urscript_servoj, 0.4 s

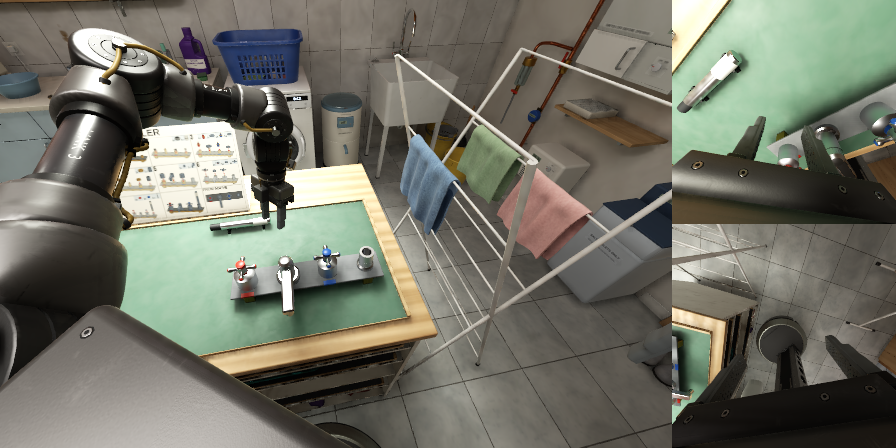R joints 159 38 -144 143 -50 29 -155, 340 -300 326, 0 0 -100, -43 -90 0, 110. L joints 109 40 -130 90 -72 21 -58, 509 401 142, -19 4 -98, -24 -97 1, 50. Torso joints 810. Base. Camera 123 34 647, 63 29 -72, 42 -91 0
servoj([2.7825, 0.6568, -2.5206, 2.4911, -0.8718, 0.5114, -2.7050]) # right
rq_move(0) # right
servoj([1.9098, 0.7015, -2.2776, 1.5789, -1.2524, 0.3641, -1.0156]) # left
rq_move(138) # left
set_torso([0.810])
set_base([0.000, 0.000, 0.0000])

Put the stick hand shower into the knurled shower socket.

servoj([2.7813, 0.6557, -2.5202, 2.4905, -0.8713, 0.5113, -2.7045]) # right
servoj([1.8748, 0.6582, -2.4124, 1.3989, -1.2354, 0.3788, -1.4701]) # left
